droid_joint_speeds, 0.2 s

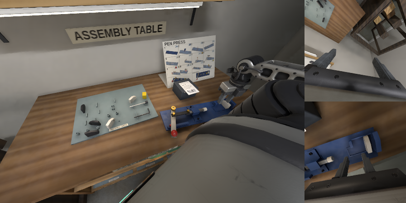R joints 95 127 -107 109 -101 79 14, 149 -584 934, -2 -6 -100, -49 -87 6, 38. L joints -11 134 59 79 113 -110 -147, 380 343 1440, 44 16 -88, -19 98 8, 110. Torso joints 467. Base. Head -39 48. Camera 102 -49 1339, 52 -42 -74, -62 -78 0

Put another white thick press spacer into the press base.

[0.07, -0.06, -0.16, 0.73, -0.17, 0.12, 1.19, 0.66, 0.00, -0.01, 0.00, 0.03, 0.00, 0.01, 0.02, 0.00, 0.007, 0.000, 0.000, 0.00, 0.00, 0.00]
